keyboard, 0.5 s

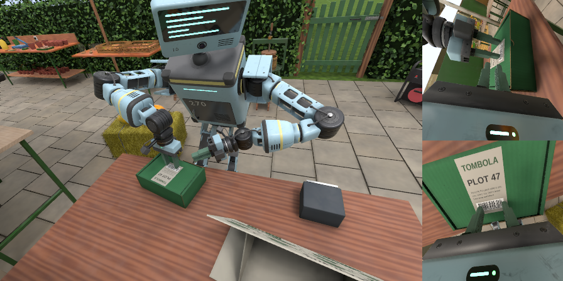R -212 558 575, 0 100 0, -87 0 50, 40. L -109 532 578, -96 21 -20, 19 97 13, 12. Base. Camera 657, -5 62 79, 100 9 0

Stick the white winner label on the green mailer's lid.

R> d1 f4 w2
